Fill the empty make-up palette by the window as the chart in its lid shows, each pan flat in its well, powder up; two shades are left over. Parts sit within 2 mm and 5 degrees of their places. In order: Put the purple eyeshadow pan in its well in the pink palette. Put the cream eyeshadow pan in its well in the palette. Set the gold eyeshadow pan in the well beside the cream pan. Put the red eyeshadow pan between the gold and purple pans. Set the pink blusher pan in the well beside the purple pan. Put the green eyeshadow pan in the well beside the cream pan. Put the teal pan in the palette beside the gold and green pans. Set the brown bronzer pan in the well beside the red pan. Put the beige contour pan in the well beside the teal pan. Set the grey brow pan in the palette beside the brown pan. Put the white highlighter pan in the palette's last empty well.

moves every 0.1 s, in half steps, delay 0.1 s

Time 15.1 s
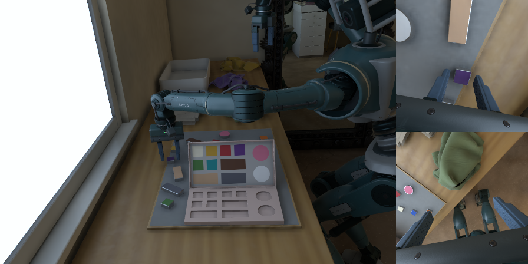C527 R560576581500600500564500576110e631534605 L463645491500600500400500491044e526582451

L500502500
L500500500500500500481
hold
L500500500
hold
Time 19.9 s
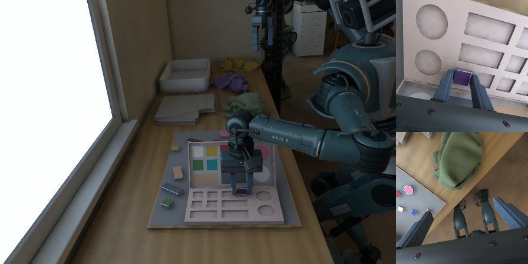C527 R560576581500600500564500576110e631534605 L519644436500600500400500506032e587597405

L497460503
L491438510e479470501
Re500500500 L483422523500496500513e467444503
L476414535e457434509
L473414545500494498500e447434515
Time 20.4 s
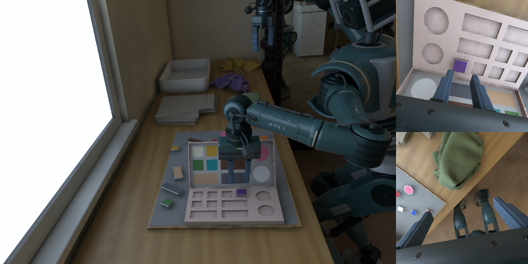C527 R560576581500600500564500576110e631534605 L517632438499600500400499505036e583591405

L472416551500492498500e442444520
L472424561500492500500e441450524
L475436574500492500500e440454527
L484460589500490500500e441458532
L490486598502490500500e443470532
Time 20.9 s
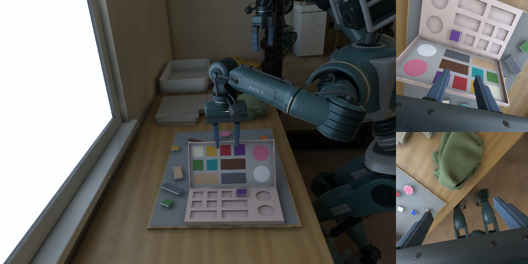C527 R560576581500600500564500576110e631534605 L511611452500600500400500499045e569576410

L498510600502490500500e441494532
L504528599502490500500e438520531
L509546594502490500500
L515556587502492500500
L519566578500492500500
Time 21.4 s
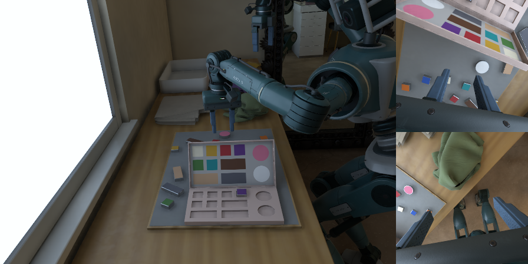C527 R560576581500600500564500576110e631534605 L510614478500600500401500490045e553577419

L520572572500492500500
L520574564502492500500
L520570556502494500500
L517558543500496500500
L510542527500498500500
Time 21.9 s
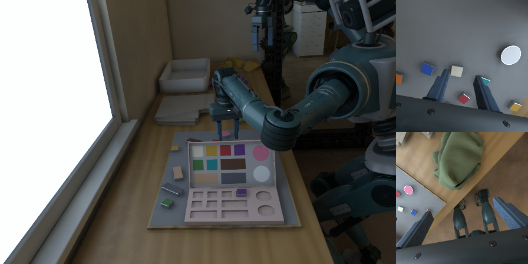C527 R560576581500600500564500576110e631534605 L515632495500600500401500483045e541592427

L504524511
L501510504
hold
hold
hold
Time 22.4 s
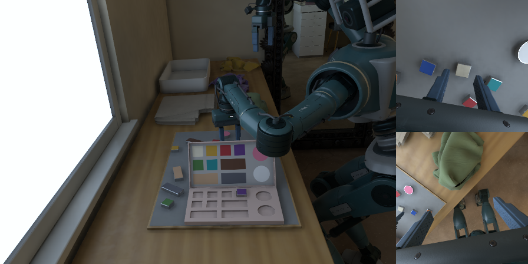C527 R560576581500600500564500576110e631534605 L517639499500600500402500482045e539597429

L498512498
L497526495500498500500
L499532496
L498526498
L500518500
L500510500
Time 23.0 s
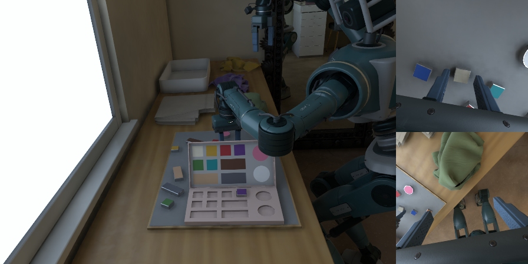C527 R560576581500600500564500576110e631534605 L516644499500600500402500481045e540596428

L500504500
hold
hold
L500500500502500500480
hold
L500500500500500500500
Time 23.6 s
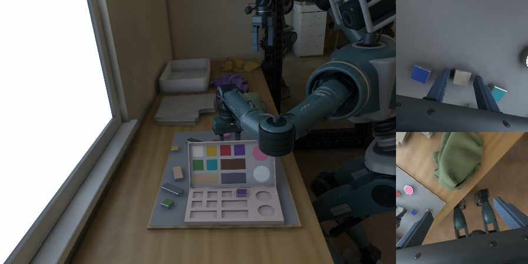C527 R560576581500600500564500576110e631534605 L516645499500600500402500481040e541596428

hold
hold
hold
L500494500
L500480500
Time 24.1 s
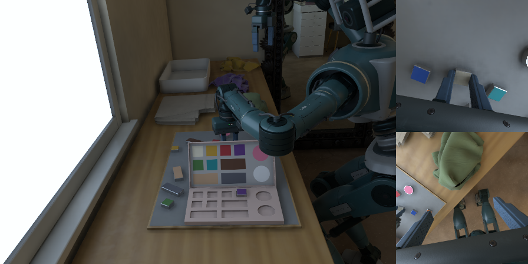C527 R560576581500600500564500576110e631534605 L516645499500600500402500481028e541596428

L497458493
L492436480500502500500
L482424461500504500500
L474424441500506500500
L469428427498508500500e543436465
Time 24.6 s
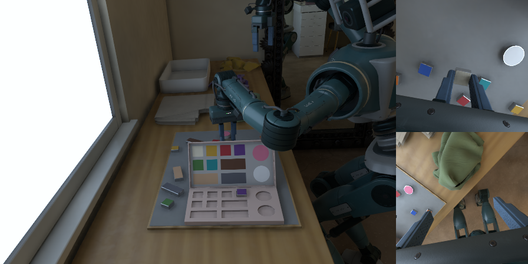C527 R560576581500600500564500576110e631534605 L514631493500600501401500483028e542591426

L467430421498508500500e544446469
L467432421500510500500
L467432421500510500500
L466438416498510500500
L461448411498510500500e533460489
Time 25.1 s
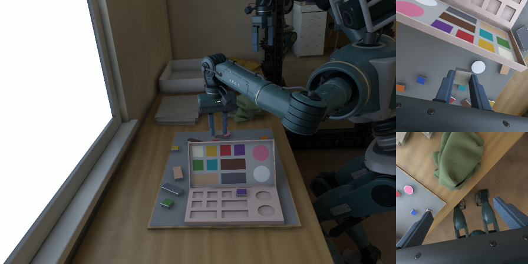C527 R560576581500600500564500576110e631534605 L506613473500600501400500491028e553577418

L457474408498512500500e537448492
L457504410498512500500e530460495
L457538416500510502500
L462566426500506502500
L468582435498506500500
